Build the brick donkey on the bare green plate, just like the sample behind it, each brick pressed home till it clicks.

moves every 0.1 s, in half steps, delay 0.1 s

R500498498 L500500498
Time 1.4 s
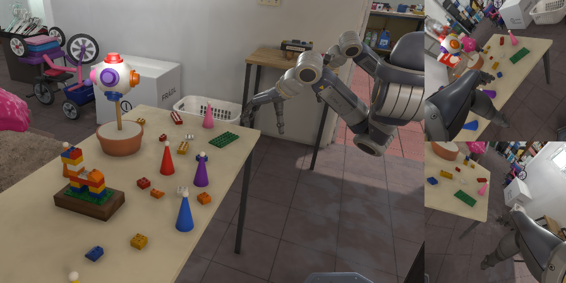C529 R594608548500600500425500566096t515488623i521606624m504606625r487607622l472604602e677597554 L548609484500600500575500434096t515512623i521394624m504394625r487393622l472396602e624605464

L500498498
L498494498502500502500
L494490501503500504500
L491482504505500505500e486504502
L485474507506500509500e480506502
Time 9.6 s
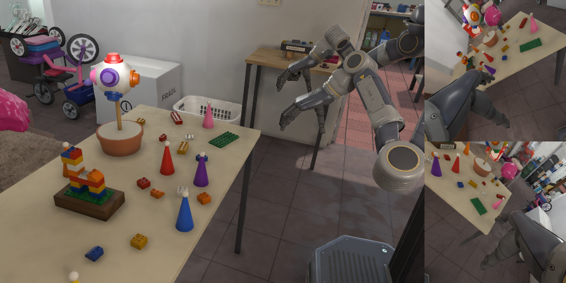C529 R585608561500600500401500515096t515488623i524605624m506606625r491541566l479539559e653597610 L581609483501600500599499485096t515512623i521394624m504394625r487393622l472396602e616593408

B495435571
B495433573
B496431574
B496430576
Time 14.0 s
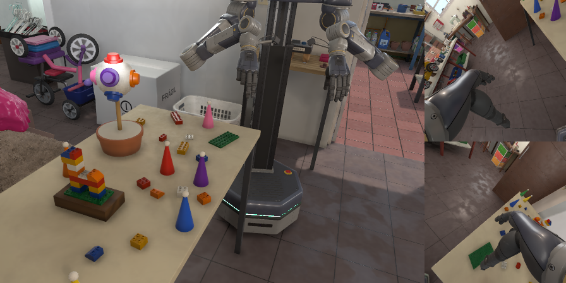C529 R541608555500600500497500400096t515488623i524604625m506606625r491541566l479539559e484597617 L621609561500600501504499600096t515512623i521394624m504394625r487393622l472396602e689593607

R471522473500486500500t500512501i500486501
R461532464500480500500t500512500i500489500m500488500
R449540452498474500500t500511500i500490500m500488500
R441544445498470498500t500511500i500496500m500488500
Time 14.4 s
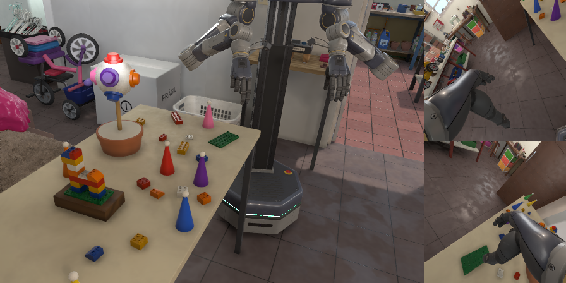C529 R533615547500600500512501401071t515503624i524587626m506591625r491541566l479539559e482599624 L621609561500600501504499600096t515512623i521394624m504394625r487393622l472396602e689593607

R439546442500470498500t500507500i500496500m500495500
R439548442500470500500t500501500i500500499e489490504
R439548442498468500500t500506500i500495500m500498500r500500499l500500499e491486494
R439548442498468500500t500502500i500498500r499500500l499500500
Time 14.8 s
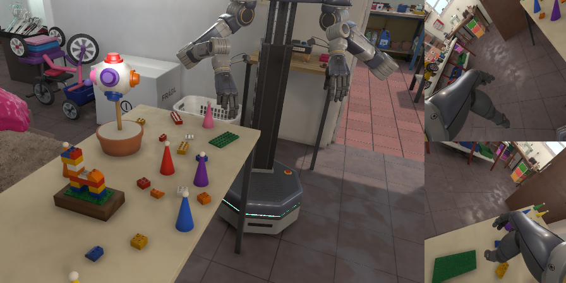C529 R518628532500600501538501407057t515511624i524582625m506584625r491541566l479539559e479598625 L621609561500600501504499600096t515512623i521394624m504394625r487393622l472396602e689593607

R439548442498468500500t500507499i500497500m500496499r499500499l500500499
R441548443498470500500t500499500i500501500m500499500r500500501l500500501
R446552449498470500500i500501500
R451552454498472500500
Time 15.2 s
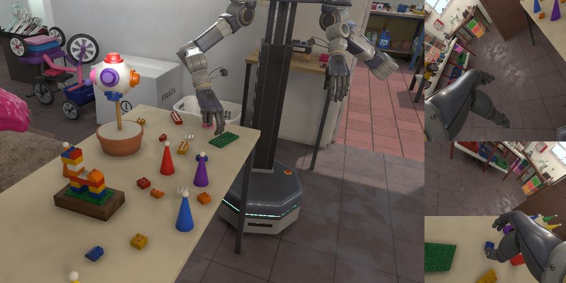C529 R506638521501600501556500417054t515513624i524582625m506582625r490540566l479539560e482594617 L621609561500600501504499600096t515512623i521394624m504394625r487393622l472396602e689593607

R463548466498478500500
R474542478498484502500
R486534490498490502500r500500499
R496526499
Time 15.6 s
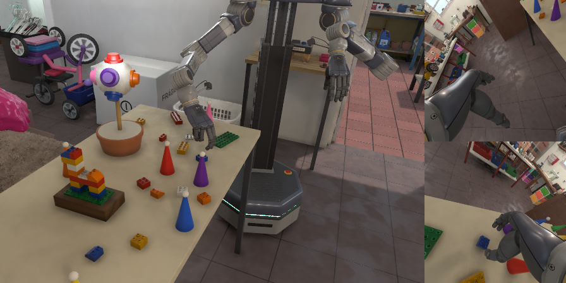C529 R500647515500600500566500425056t515511624i524582625m506582625r490541567l479539560e487592609 L621609561500600501504499600096t515512623i521394624m504394625r487393622l472396602e689593607

R500518502
R500510502
R500504502
R500502502
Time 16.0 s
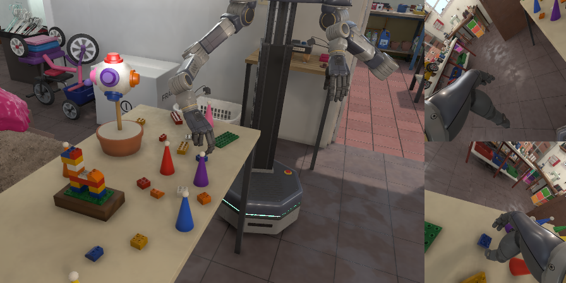C529 R500650515500600500566500425056t515511624i524582625m506582625r490541566l479539560e488593608 L621609561500600501504499600096t515512623i521394624m504394625r487393622l472396602e689593607

hold
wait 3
R501498504
R501496506
hold
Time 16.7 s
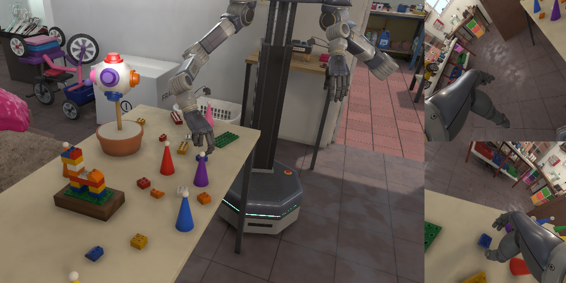C529 R500651515500600500566500425056t515511624i524582625m506582625r490541566l479539560e488594609 L621609561500600501504499600096t515512623i521394624m504394625r487393622l472396602e689593607

hold
R502498502
hold
R502500502t500504500i500496500m500496500
R502518502t500505500i500495500m500495500
R502536502t500505500i500495500m500495500
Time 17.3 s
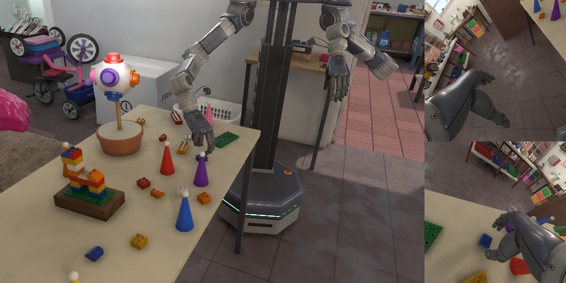C529 R500652515500600500566500425050t515514624i524579625m506579625r490541566l479539560e488594609 L621609561500600501504499600096t515512623i521394624m504394625r487393622l472396602e689593607

R502538502t500504500i500495500m500495500
R500532502t500504500i500495500m500495500
R500520502t500504500i500495500m500495500
R500508502t500504500i500495500m500495500
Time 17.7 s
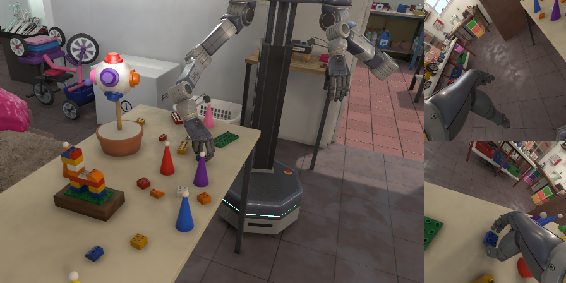C529 R500659515500600500566500425040t515519624i524573625m506573625r490541566l479539560e491596608 L621609561500600501504499600096t515512623i521394624m504394625r487393622l472396602e689593607

Rt500504500i500495500m500495500e500494498
Rt500504500i500495500m500495500
Rt500504500i500495500m500495500
Rt500505500i500495500m500495500
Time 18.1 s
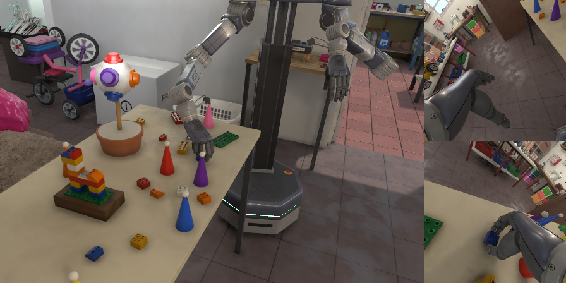C529 R500660515500600500566500425030t515523625i524568626m506568626r490541566l479539560e490595608 L621609561500600501504499600096t515512623i521394624m504394625r487393622l472396602e689593607

Rt499500500i500497500m500498500
Rt500508498i500497499m500497498l500500499
Rt501517496i499493498m500493497r500500497l501500497
Rt502524493i499491497m500491496
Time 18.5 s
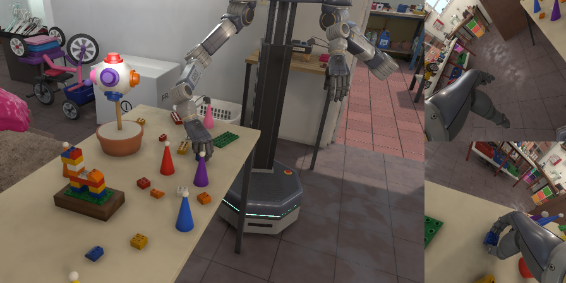C529 R500660515500600500566500425027t515524624i524566625m506566625r490541565l479539559e490595608 L621609561500600501504499600096t515512623i521394624m504394625r487393622l472396602e689593607

Rt502522494
Rt502522494i498489497m500489496r500500497l501500497
R502496502t502521494
R502486502r500500497
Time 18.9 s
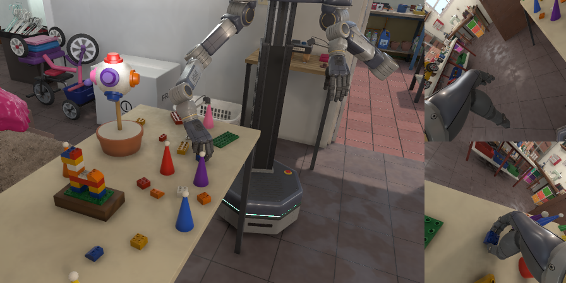C529 R500660515500600500566500425026t515525624i523566625m507566625r491540561l480539555e490595608 L621609561500600501504499600096t515512623i521394624m504394625r487393622l472396602e689593607

R501474506i499489497r499500497l500500498
R505460517
R516452532500496500500
R526458556500492500500r500501498l500501498
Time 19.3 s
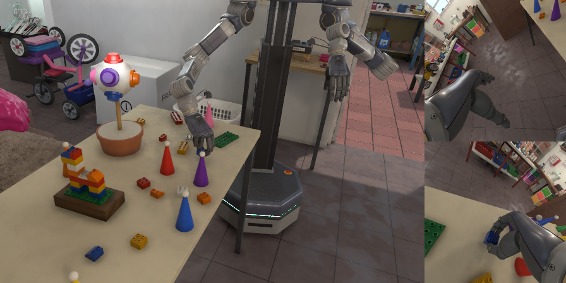C529 R502652518500600500567500426026t515525624i524566625m507566625r490540559l479539553e487596612 L621609561500600501504499600096t515512623i521394624m504394625r487393622l472396602e689593607

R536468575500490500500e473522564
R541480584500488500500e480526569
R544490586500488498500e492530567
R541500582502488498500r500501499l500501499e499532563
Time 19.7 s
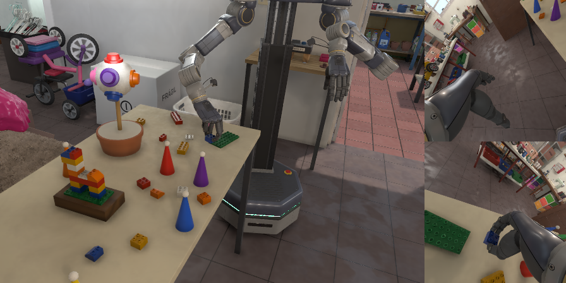C529 R510647535500600499573499432026t515525624i524566625m507566625r490541557l479540552e482602628 L621609561500600501504499600096t515512623i521394624m504394625r487393622l472396602e689593607

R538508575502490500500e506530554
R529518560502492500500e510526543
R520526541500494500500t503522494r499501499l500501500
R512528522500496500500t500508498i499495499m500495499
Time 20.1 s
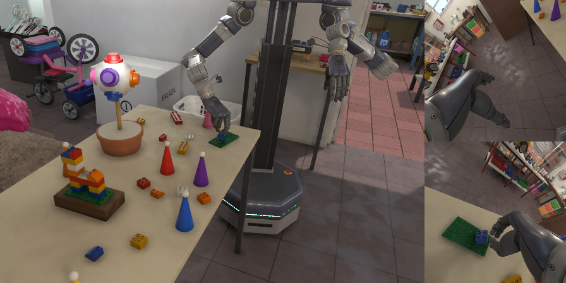C529 R517651548500600499577500436000t517544619i522556623m506556621r490542556l478541551e484608639 L621609561500600501504499600096t515512623i521394624m504394625r487393622l472396602e689593607

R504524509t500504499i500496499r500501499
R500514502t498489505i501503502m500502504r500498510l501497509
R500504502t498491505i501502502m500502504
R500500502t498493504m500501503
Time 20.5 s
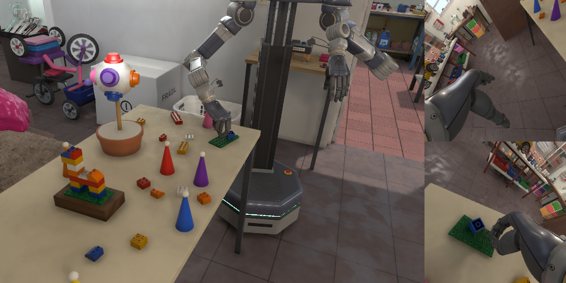C529 R517654549500600499577500437003t516538623i523558624m506556624r490540563l479539558e486610640 L621609561500600501504499600096t515512623i521394624m504394625r487393622l472396602e689593607

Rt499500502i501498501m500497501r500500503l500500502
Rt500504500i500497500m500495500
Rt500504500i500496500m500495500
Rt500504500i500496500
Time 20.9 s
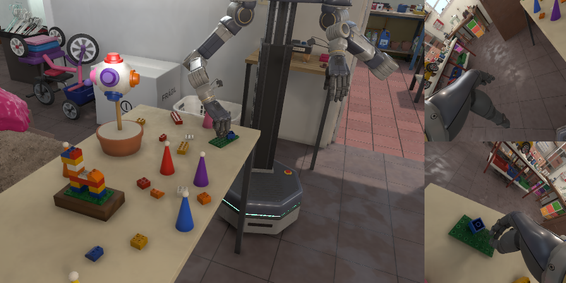C529 R517655549500600499577500437000t515539624i524555625m506552625r490540566l478539560e486610640 L621609561500600501504499600096t515512623i521394624m504394625r487393622l472396602e689593607

Rt500497502i501505503m500496497
Rt499480503i500523504m499489485
Rt499469502i496539501m498487467
Rt501459499i492541497m500494457
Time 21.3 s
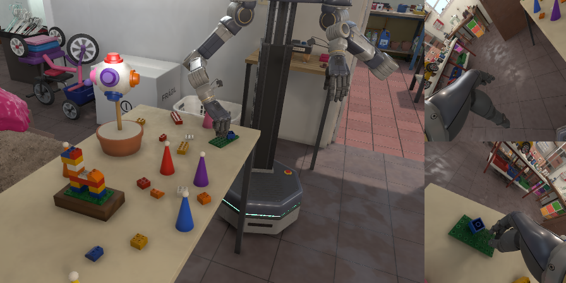C529 R517655549500600500577500437018t514524627i524575629m505540610r490540566l478539560e486610640 L621609561500600501504499600096t515512623i521394624m504394625r487393622l472396602e689593607

Rt501465496i494529495m501503466
Rt501476496i494516496
Rt500488497
Ri498505498m500501498
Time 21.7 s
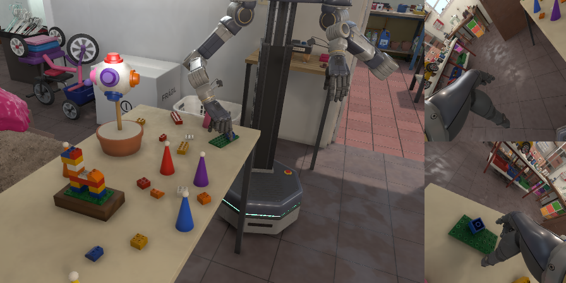C529 R517655549500600499577500437068t515489623i516602625m506543576r490540566l478539560e486610640 L621609561500600501504499600096t515512623i521394624m504394625r487393622l472396602e689593607

hold
R500494502t500506501i500493501
R503484504t500511501i500488501
R505474507500502498500t500513501i500489500
R512472510501506496500t500513500
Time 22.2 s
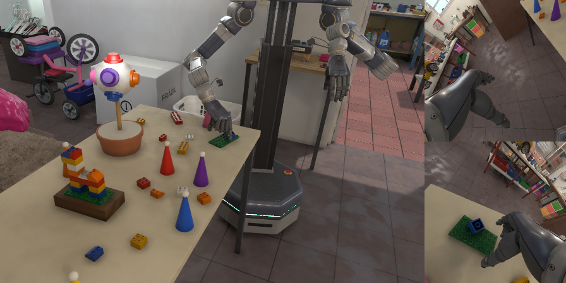C529 R518652550500600500577500437057t515496624i515593627m506544575r490540566l478539560e485610640 L621609561500600501504499600096t515512623i521394624m504394625r487393622l472396602e689593607

R514478512504510489500t500512500i500493499
R512486512507514482500t500513500i500489500
R510490510511518480500t500503500i500496500
R508492509511520480500t500509500i500491500m500500498r500500498l501501499
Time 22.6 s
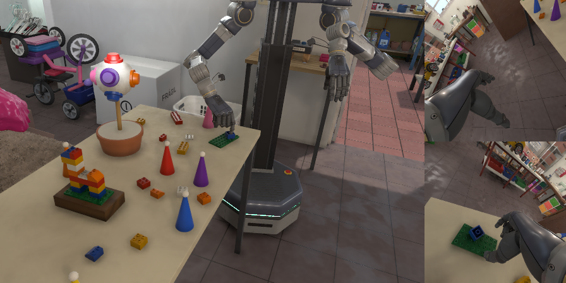C529 R521648552510599503571495430037t515511624i515582626m506544575r490540566l478539560e487611642 L621609561500600501504499600096t515512623i521394624m504394625r487393622l472396602e689593607

R508494509511520480500t500503500i500497500m500500499r501500500l501500500
R508496509513520479500r500500501
R508496509515520481500t500502500i500496500m500500501r500500501
R510498510515520481500t501509499i501489499m500500498r499500498l500501498
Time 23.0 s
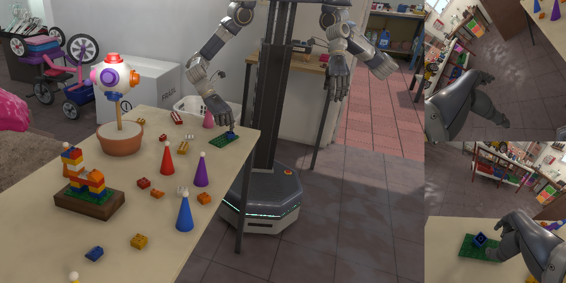C529 R523647554527596509558492419031t515515624i515578626m506544573r490540566l479539560e490614644 L621609561500600501504499600096t515512623i521394624m504394625r487393622l472396602e689593607

R510500510515520481500t500501500i499500500m500500501r499500500l500501500
R510502508515518481500t500498500r500500501e507506507
R508506509515518483500i499507500r500500501l500500501e505504505
R505508507515516483500
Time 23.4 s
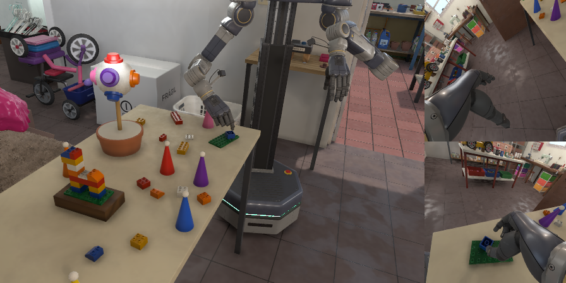C529 R525647556542590515544495411028t515517624i515577626m506543574r490540566l479540559e492616647 L621609561500600501504499600096t515512623i521394624m504394625r487393622l472396602e689593607

R505510507514514485500i500501500
R505516505510510490500
R503520506507506495500
R503520504504504497500
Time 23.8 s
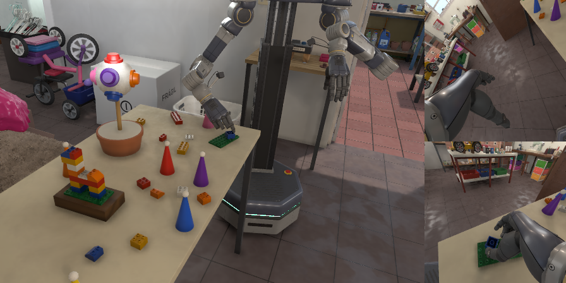C529 R527650557552583519535499406031t515515624i515579625m506543575r490540566l479540559e494617647 L621609561500600501504499600096t515512623i521394624m504394625r487393622l472396602e689593607

R502520502
R500514502
R500508502
R500504502
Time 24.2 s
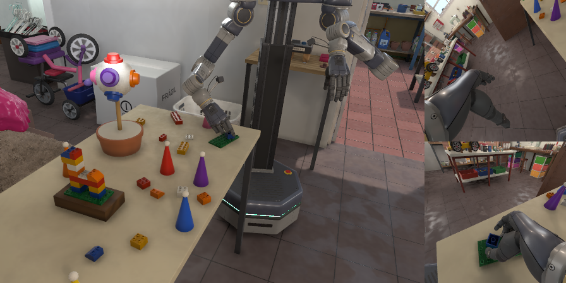C529 R527654557553583519534500406031t515515624i515579625m506543575r490540566l479540559e495618648 L621609561500600501504499600096t515512623i521394624m504394625r487393622l472396602e689593607

R500502502
hold
hold
R500508502t500503500i500497500
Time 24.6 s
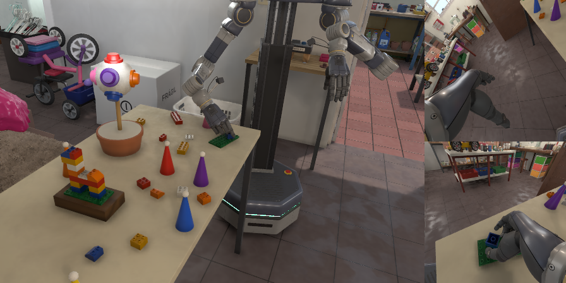C529 R527655557553583519534500406031t515515624i515579625m506543575r490540566l479540559e496618648 L621609561500600501504499600096t515512623i521394624m504394625r487393622l472396602e689593607

R498518500t500505500i500495500
R498516500t500505500i500495500
R500508502t500505500i500494500
Rt500504500i500494500
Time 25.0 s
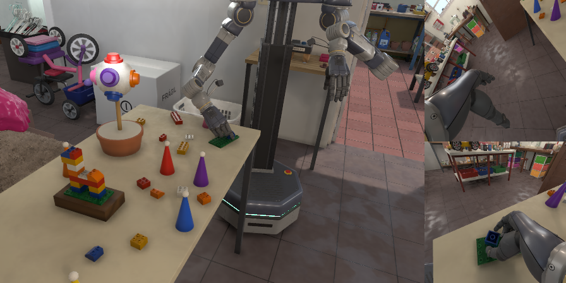C529 R527658557553583519534500406025t515519624i515574626m506543574r490540566l479540559e496619648 L621609561500600501504499600096t515512623i521394624m504394625r487393622l472396602e689593607

R500500502t500504500i500494500
Rt500504500i500494500
Rt500504500i500494500
Rt500504500i500494500
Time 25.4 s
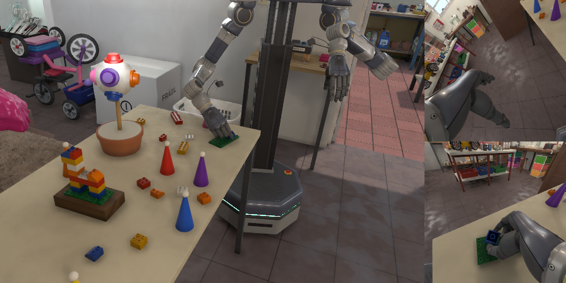C529 R527658557553583519534500406017t515524625i515568626m506543574r490540566l479540559e496619648 L621609561500600501504499600096t515512623i521394624m504394625r487393622l472396602e689593607

Rt500503499i501495499m500500499
Rt500508498i501491497m500500497r500500498l500500498
Rt501513497i502487496r500500497
Rt501514497m500500497l501500497
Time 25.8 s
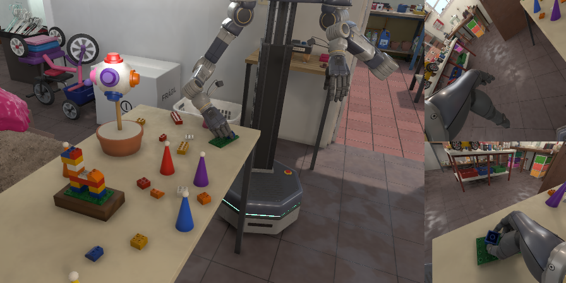C529 R527658557553583519534500406015t515524624i515566625m506544572r490540563l478540557e496619648 L621609561500600501504499600096t515512623i521394624m504394625r487393622l472396602e689593607

Rt501515497m500500497r500500497
R500496502t501514497i501488497m500500497r500500497l501501498
R498486500m500500497l501501498
R495476497m500500497r500500497l500500498
R490476490497498507500i502487496m500500497l500500498
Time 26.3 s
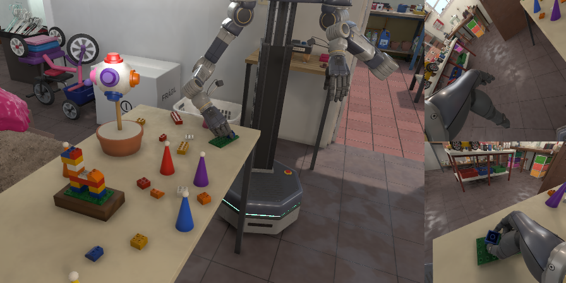C529 R526655556553583519534500406015t515525624i515566625m506544568r490540561l479540555e495618647 L621609561500600501504499600096t515512623i521394624m504394625r487393622l472396602e689593607

R483482485494498513500
R483488487492500522500m500500497r500501497l500501498e481488495
R490492490490502526500
R490494492489502528500
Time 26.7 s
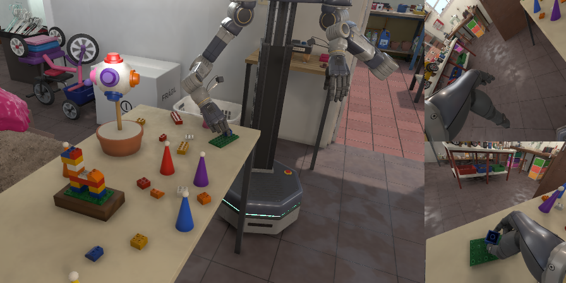C529 R523653553542590516535500406015t515525624i515566625m506544565r490540558l478541553e492616646 L621609561500600501504499600096t515512623i521394624m504394625r487393622l472396602e689593607

R490494490489500530500m500501498r500501499l500501498
R492496489489500530500
R492498489489500530500
R490498492489500530500r500502499
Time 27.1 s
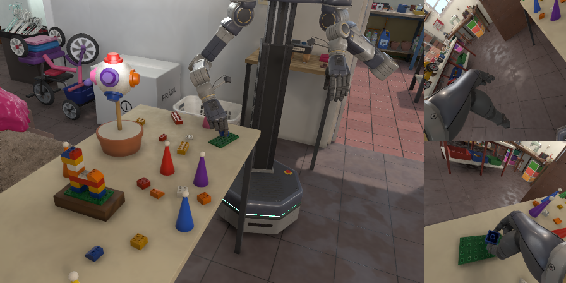C529 R519653550517598507534501406016t515525624i515566625m506545563r490541557l478542551e491615646 L621609561500600501504499600096t515512623i521394624m504394625r487393622l472396602e689593607

R492498491487500531500
R490498492487500531500e498496498
R490500490489500530500
R490500490489500530500
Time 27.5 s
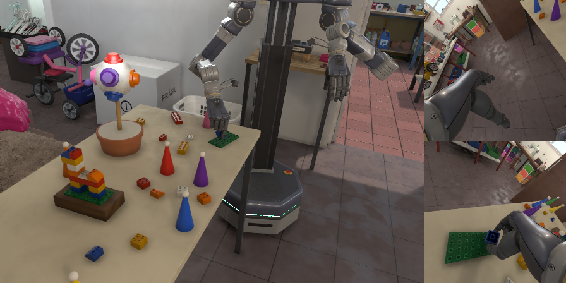C529 R516653547494600498534500406016t515525624i515566625m506545562r490543556l478542550e491615646 L621609561500600501504499600096t515512623i521394624m504394625r487393622l472396602e689593607

R492502491489500528500
R492502491489500528500
R492502489489500530500
R490502490489500530500
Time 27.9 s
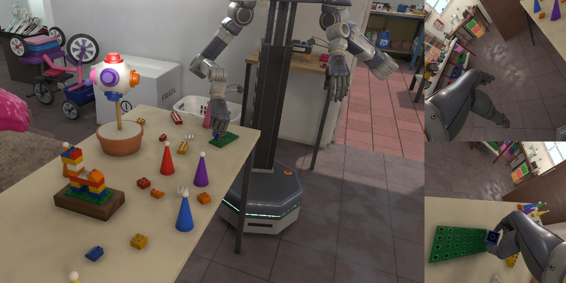C529 R514653545475596491534500406016t515525624i515566625m506545562r490543556l478542550e493616646 L621609561500600501504499600096t515512623i521394624m504394625r487393622l472396602e689593607

R490502492489500530500
R490502492487500531500
R490504490487500531500e512508498
R490506490489500530500e511506496
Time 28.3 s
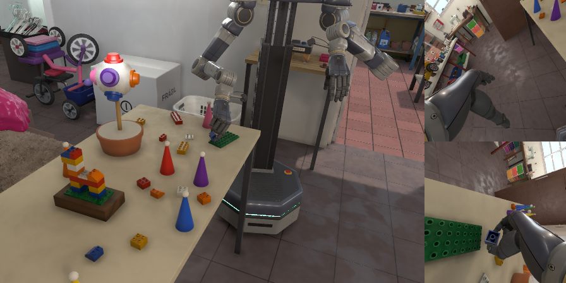C529 R510654541450585482534500406016t515525624i515566625m506545562r490543556l478542550e496618646 L621609561500600501504499600096t515512623i521394624m504394625r487393622l472396602e689593607

R490506490489500530500e516508497
R490508492489500530500e518510499
R488508492489500530500e516510499
R490508492489500528500e516508499
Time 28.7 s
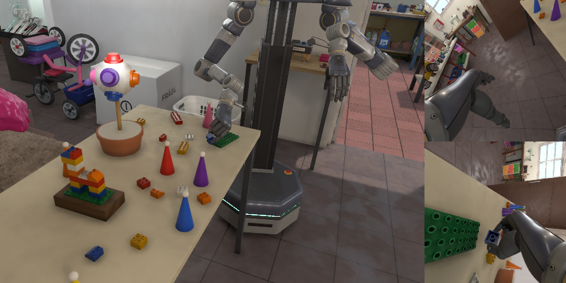C529 R507655539432570476534501406016t515525624i515566625m506545562r490543556l478542550e500620646 L621609561500600501504499600096t515512623i521394624m504394625r487393622l472396602e689593607

R490508492488500526500
R493510493490500522500
R495510497493500518500
R496514499496500511500
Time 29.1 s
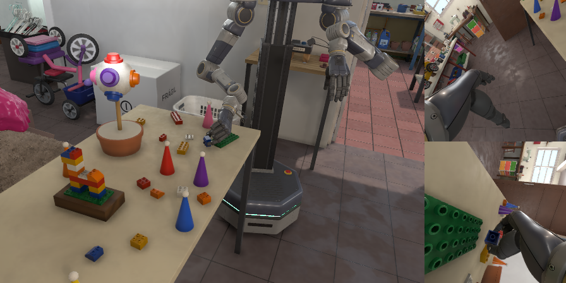C529 R505657537422555472534500406016t515525624i515566625m506545562r490543556l478542550e503622646 L621609561500600501504499600096t515512623i521394624m504394625r487393622l472396602e689593607

R496518499
R498514500
R498508500
R500506502
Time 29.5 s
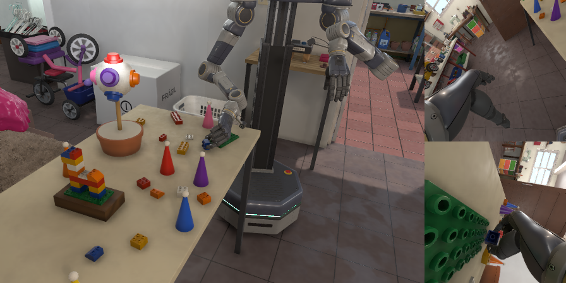C529 R505660536421554472534500406016t515525624i515566625m506545562r490543556l478542550e504622646 L621609561500600501504499600096t515512623i521394624m504394625r487393622l472396602e689593607

R500502502
hold
hold
hold
hold
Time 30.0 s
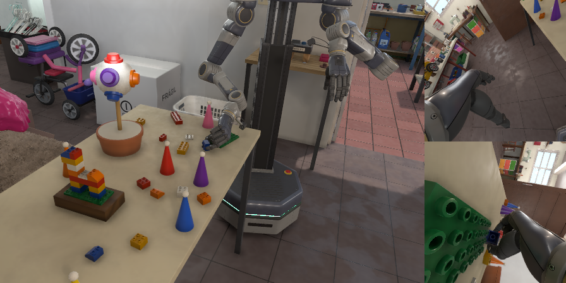C529 R505660536421554472534500406016t515525624i515566625m506545562r490543556l478542550e504622646 L621609561500600501504499600096t515512623i521394624m504394625r487393622l472396602e689593607

hold
R498500502
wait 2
Rt501510498i501491498
Rt500503499i500497499
Rt500499500i500501500
Rt500498500i500502500
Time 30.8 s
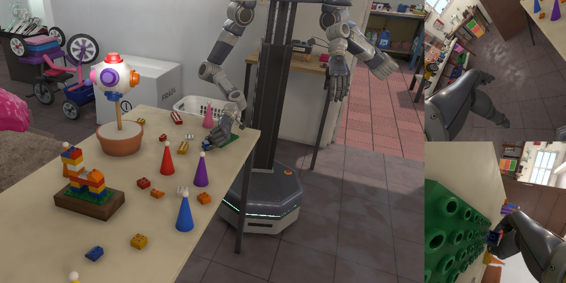C529 R504661536421554472534500406018t515523624i515568625m506545562r490543556l478542550e504622646 L621609561500600501504499600096t515512623i521394624m504394625r487393622l472396602e689593607

Rt500497500i500503500
Rt500496500i500504500
Rt500494500i500507500m500499505r500498504l500498504
Rt500496500m500499506l500499503
Rm500501507r500498507l501498506
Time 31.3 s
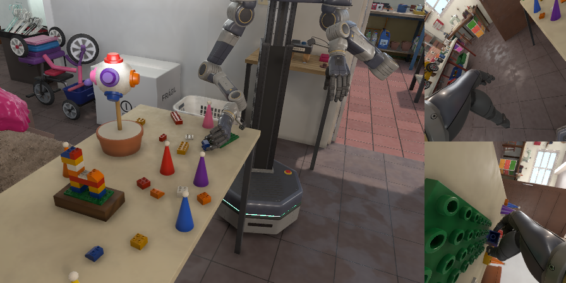C529 R504661536421554472534500406026t515518624i515574625m506544566r490541559l478540553e504622646 L621609561500600501504499600096t515512623i521394624m504394625r487393622l472396602e689593607

Ri500502500m500500506r500500504l501499502
Rm500500505r500500504l501498503
Rm500499504l501499503
Rr500500502
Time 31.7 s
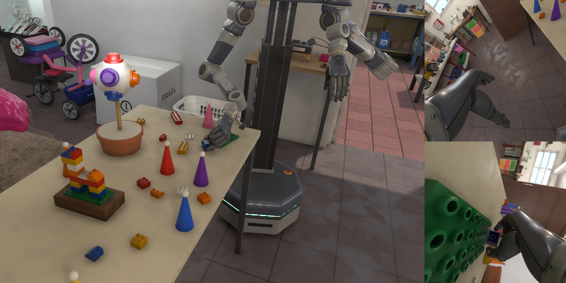C529 R504661536421554472534500406028t515517624i515576625m506544573r490541564l479539557e504622646 L621609561500600501504499600096t515512623i521394624m504394625r487393622l472396602e689593607

R500498500501500496500r500500502l500500502
R500496500503500491500
R498496500505500485500r500499501l500500501
R496496503508500478500
